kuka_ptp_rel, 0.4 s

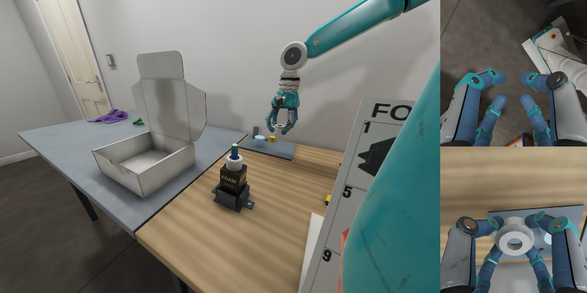R joints 57 106 -82 107 -80 60 -132, 331 -561 123, 1 0 -100, 81 -59 1, 40, tips 0 -26 123, 27 0 123, 0 27 123, -26 0 123. L joints 94 61 -77 111 -76 87 -12, 420 200 258, -1 0 -100, 16 -99 0, 30, tips 0 21 123, 21 0 123, 0 -22 123, -21 0 123. Torso joints 470. Base. Head -46 26. Camera 140 -66 294, 63 -64 -44, -72 -70 0

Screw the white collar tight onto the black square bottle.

R: PTP_REL {A1 3.93, A2 -0.36, A3 6.05, A4 15.12, A5 -3.96, A6 6.87, A7 -9.06}
R: GRIP(24.5)
L: GRIP(29.8)
